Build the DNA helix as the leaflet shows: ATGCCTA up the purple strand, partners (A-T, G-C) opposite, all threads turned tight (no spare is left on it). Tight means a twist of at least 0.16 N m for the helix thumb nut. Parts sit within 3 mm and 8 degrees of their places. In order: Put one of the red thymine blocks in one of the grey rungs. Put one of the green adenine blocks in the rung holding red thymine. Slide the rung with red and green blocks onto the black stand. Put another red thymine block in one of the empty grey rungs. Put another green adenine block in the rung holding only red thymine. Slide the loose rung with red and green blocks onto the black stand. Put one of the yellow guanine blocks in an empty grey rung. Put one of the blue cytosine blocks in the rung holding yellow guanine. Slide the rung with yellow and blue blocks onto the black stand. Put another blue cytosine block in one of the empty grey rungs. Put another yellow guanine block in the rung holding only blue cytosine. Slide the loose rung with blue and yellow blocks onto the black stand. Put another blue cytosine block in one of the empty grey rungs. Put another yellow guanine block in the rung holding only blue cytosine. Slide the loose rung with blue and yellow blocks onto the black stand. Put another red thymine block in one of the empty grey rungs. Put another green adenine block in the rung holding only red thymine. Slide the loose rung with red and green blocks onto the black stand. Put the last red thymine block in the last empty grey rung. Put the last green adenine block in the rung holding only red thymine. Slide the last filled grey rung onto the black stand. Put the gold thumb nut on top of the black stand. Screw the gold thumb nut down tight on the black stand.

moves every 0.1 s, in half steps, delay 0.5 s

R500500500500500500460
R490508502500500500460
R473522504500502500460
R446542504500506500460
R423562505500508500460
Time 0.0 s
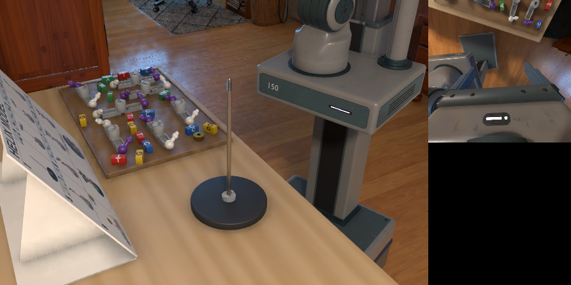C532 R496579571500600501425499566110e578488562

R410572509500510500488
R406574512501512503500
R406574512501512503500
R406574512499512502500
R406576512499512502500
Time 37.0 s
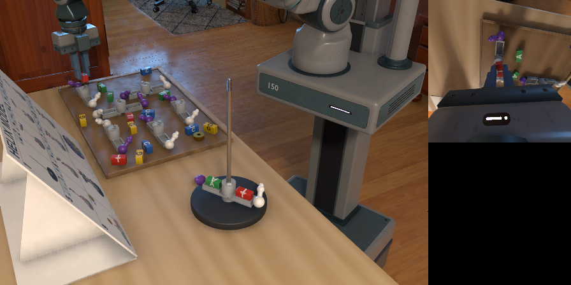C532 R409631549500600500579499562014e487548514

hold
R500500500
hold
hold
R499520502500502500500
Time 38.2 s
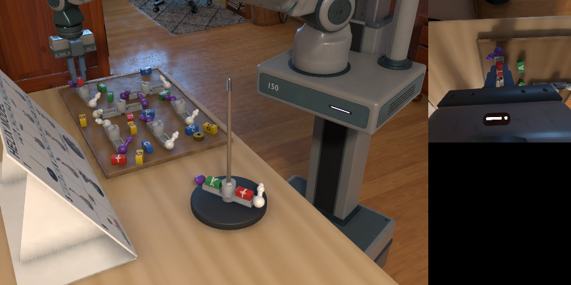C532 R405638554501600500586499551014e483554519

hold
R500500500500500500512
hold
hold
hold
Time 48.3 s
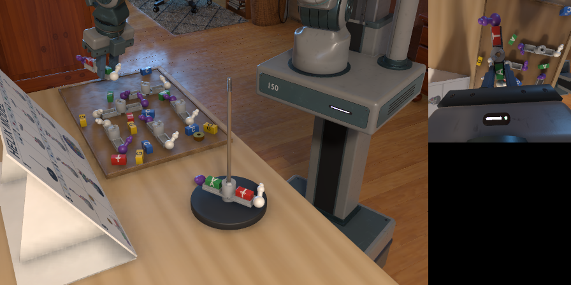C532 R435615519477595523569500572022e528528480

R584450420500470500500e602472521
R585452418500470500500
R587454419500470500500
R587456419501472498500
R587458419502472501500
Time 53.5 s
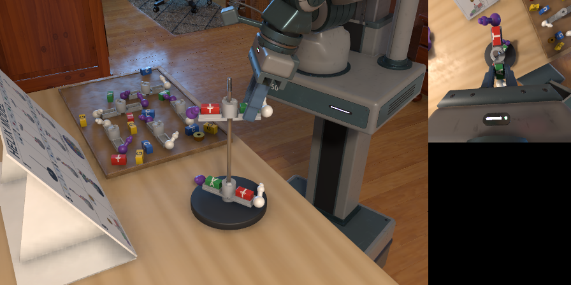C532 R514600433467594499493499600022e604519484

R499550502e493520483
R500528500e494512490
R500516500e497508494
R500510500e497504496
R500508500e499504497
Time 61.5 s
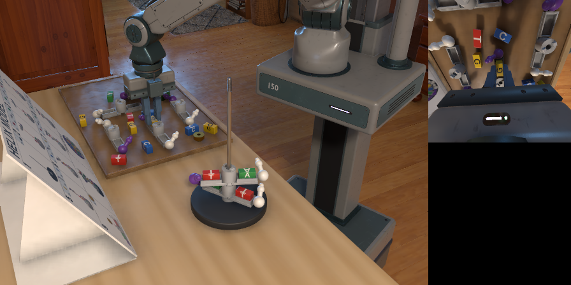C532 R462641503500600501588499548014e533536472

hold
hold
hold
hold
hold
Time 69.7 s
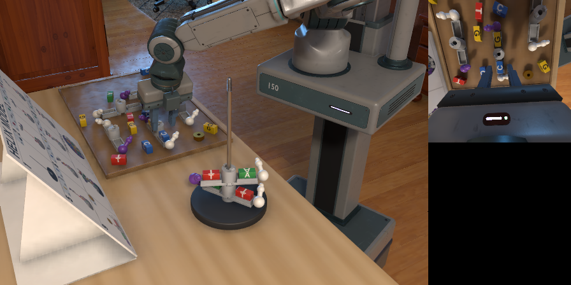C532 R470634488486595527588500547033e560545460

R500540500
R499546502e491526491
R499536502e490524493
R502526501e493514496
R500514500e496506498
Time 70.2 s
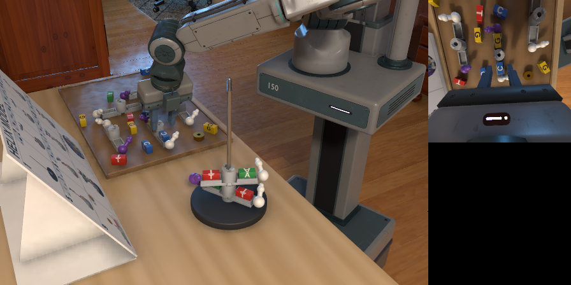C532 R469635489485595529588500548033e560547459

R500506500e498504499
Re500502500
hold
R500500500500500500467
hold
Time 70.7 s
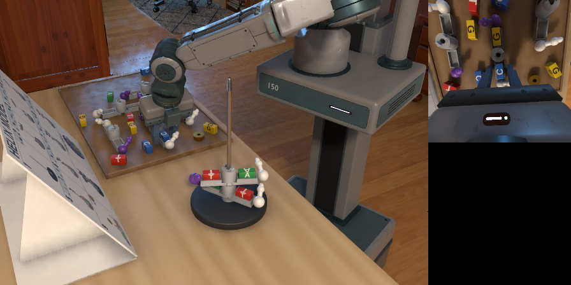C532 R470644489485595529588499547033e558552457

hold
hold
hold
hold
R501478498500498500500
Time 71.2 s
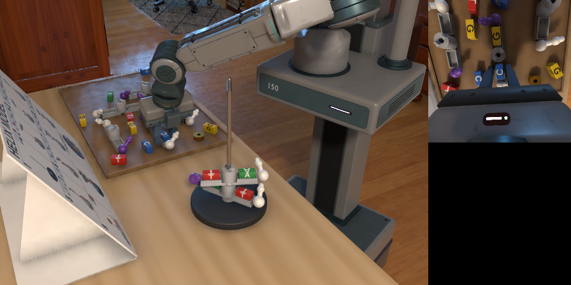C532 R470645489485595529588499548022e558552457

R505452496500494500500
R513418484500476500500
R521396473500454500500e562424528
R531390462500440500500
R539396455502436501500
R542402450502432501500
R547404445502428501500
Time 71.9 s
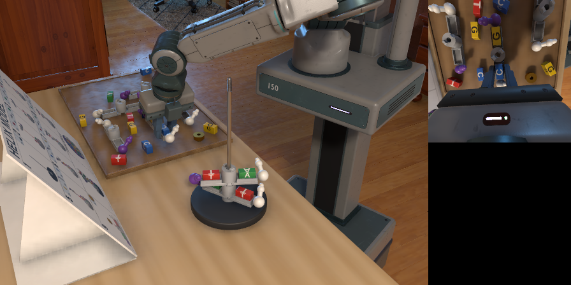C532 R470638488484595528586500551022e560549458

R548408442502426501500e559422578
R550412438500426500500e551428580
R555418434500426500500
R558420431500428500500
R564424429500430500500
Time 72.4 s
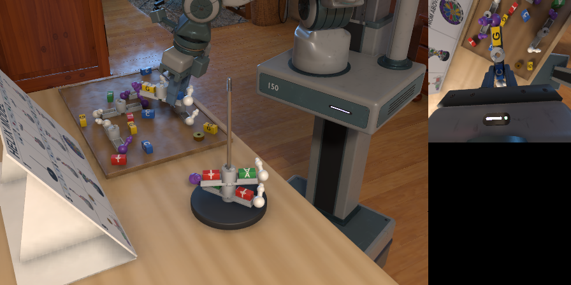C532 R480610476471594515543499590022e578526471

R567430427500434500500
R570444422499440502500
R572460422500448500500e506482537
R556480439500466500500e506496514
R536498460498484499500e507504499
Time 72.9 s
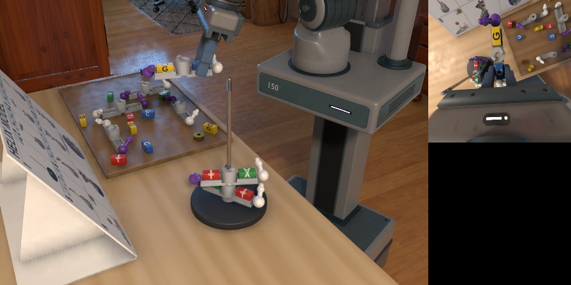C532 R494586458468594493476499597022e591506493

R516504481e505504496
Re501500498
R502502501500500500500
hold
R500500500
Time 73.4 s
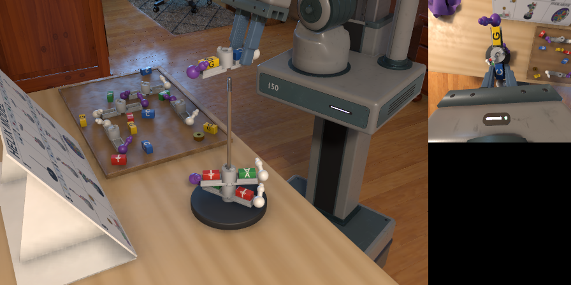C532 R511576439473594480436498577022e593499506

hold
hold
hold
R498504499
R496508500499502502500
R497510501
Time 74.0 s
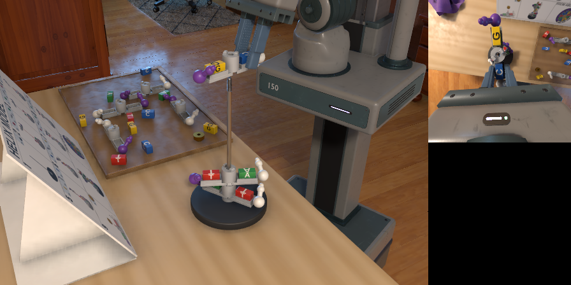C532 R513576438474594479435499576022e594500505

R500508500
R500510500
R498510499
hold
hold
hold
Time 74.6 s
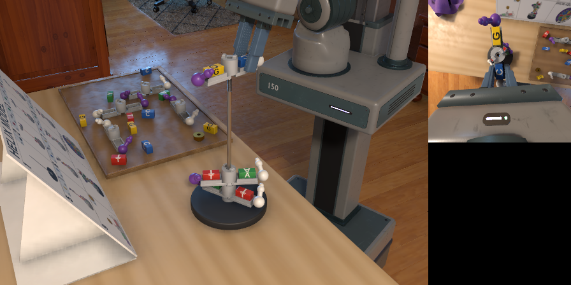C532 R512578438473594479436498577022e594500505

R500506500
R500510500
R501508503
R503504504
R503500504
hold
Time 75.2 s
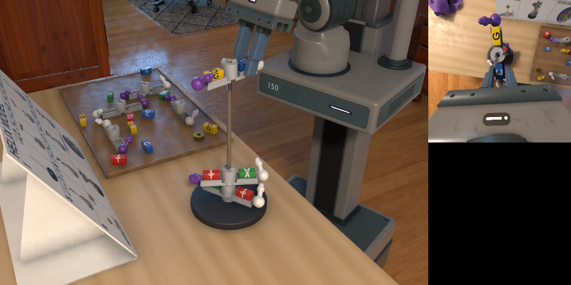C532 R512580438473594479436498577022e594500504

hold
R501514503
R501532503
R501560503
R501584503501500498500
R501600503502500496500e485524456
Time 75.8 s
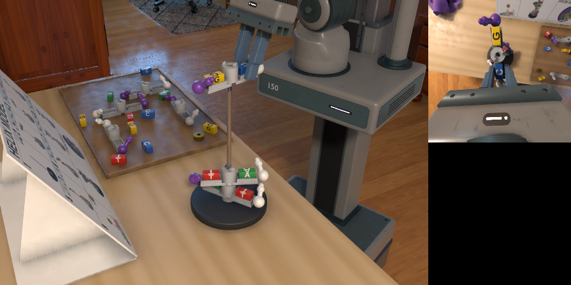C532 R512581438473594479436498576022e594500504

R499602502502500496500
R500604500504502497500
R499600502
R499580502
R499552502
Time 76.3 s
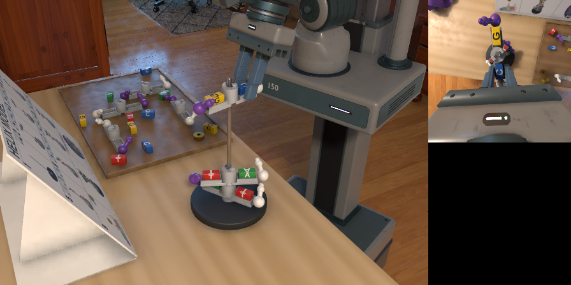C532 R512593438473594479435498576022e592502500

R501530503
R500518500
R500510500
R500506500
R500504500
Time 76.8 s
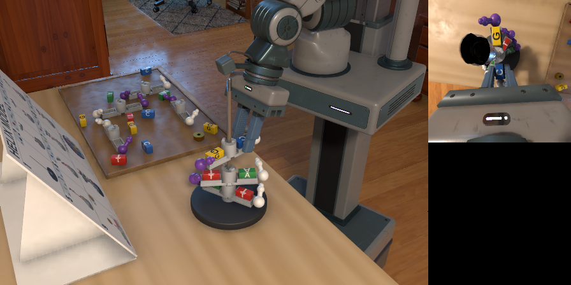C532 R512619438475595481436498577022e586509488

hold
hold
R499502502500500500511
hold
hold
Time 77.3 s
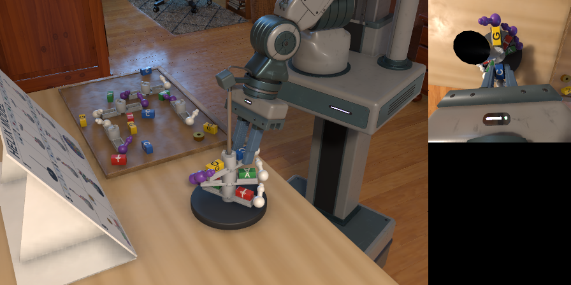C532 R512625438475595481436498577022e584511485

hold
hold
hold
R502478501
R500456509500502500493e521486520
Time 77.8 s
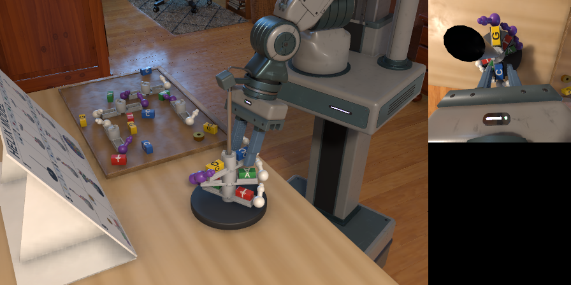C532 R512625438475595481436498577033e583511485

R490442537501508498500e519476533
R474444568505512496500e504470540
R456464590505518494500e482474534
R443490597506522492500e465484516
R434508596506526489500e452494497
R430516595506526489500e444502487
R430522595506526489500e438508481
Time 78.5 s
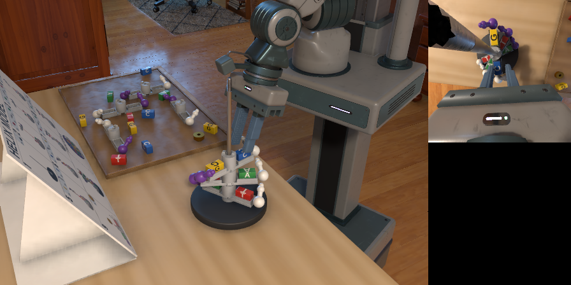C532 R511617441475595482438498578026e586508490

R432526591506528489500e431514477
R432528591506528489500e425520475
R431530588504528488500e418526475
R432532587504528488500e410530478
R432534587504528488500e405536482
